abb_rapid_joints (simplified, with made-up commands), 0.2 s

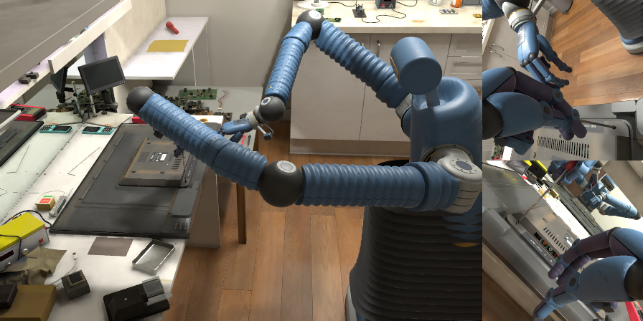R joints 142 31 -118 120 48 -63 98, 766 -15 86, 34 4 -94, 93 13 34, 35, tips 15 17 144, 24 66 142, 7 66 142, -8 32 70. L joints 121 24 -87 58 134 -101 -100, 902 113 172, 11 -13 -99, 77 64 0, 0, tips 16 -50 142, 23 -36 140, 5 -46 142, -9 -36 58. Torso joints 118. Camera 533 1428 952, 10 -85 -52, -99 -10 -3
T_ROB_R: MoveAbsJ [141.5,31.0,-117.7,119.9,48.1,-62.7,98.0], v10, fine, tool0;
T_ROB_R: g_MoveTo 34.5;
T_ROB_R: Set_thumb [15.2,16.6,144.4];
T_ROB_R: Set_index [23.6,66.2,142.3];
T_ROB_R: Set_middle [6.7,66.0,141.7];
T_ROB_R: Set_ring [-8.4,31.6,70.0];
T_ROB_L: MoveAbsJ [120.6,24.3,-87.1,58.0,134.0,-101.4,-100.4], v10, fine, tool0;
T_ROB_L: g_MoveTo 0.0;
T_ROB_L: Set_thumb [15.6,-49.8,142.4];
T_ROB_L: Set_index [23.5,-36.1,139.5];
T_ROB_L: Set_middle [5.0,-45.7,142.1];
T_ROB_L: Set_ring [-8.8,-36.0,57.6];
Set_torso [117.9];

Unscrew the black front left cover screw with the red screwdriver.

T_ROB_R: MoveAbsJ [141.3,31.0,-117.9,119.9,47.9,-62.6,98.1], v10, fine, tool0;
T_ROB_R: Set_thumb [15.3,16.7,144.4];
T_ROB_R: Set_middle [6.6,65.6,141.9];
T_ROB_R: Set_ring [-8.3,31.4,69.8];
T_ROB_L: MoveAbsJ [121.0,28.1,-88.3,64.0,133.7,-91.7,-89.0], v150, fine, tool0;
T_ROB_L: Set_thumb [17.5,-75.5,133.6];
T_ROB_L: Set_index [17.8,-27.6,134.7];
T_ROB_L: Set_middle [4.1,-25.9,131.7];
T_ROB_L: Set_ring [-8.8,-35.8,58.2];
Set_torso [119.4];
